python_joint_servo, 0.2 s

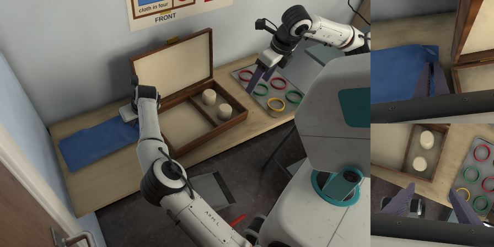R joints 127 56 -88 108 -69 107 60, 407 -264 1013, 21 -1 -98, -7 -100 0, 82. L joints 105 3 -116 47 -77 60 28, 713 47 838, 45 -8 -89, -26 -96 -5, 9. Torso joints 199. Base. Camera 129 434 1652, 41 -48 -77, -75 -67 2
right.servo_j([2.219, 0.975, -1.540, 1.889, -1.208, 1.871, 1.043])
right.gripper.move(0.082)
left.servo_j([1.832, 0.055, -2.023, 0.818, -1.337, 1.039, 0.481])
left.gripper.move(0.009)
torso.move(0.199)
base.move(0.000, 0.000, 0.000)

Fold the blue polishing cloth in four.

right.servo_j([2.219, 0.973, -1.540, 1.887, -1.208, 1.872, 1.043])
left.servo_j([1.828, 0.070, -2.023, 0.829, -1.338, 1.031, 0.467])
left.gripper.move(0.004)
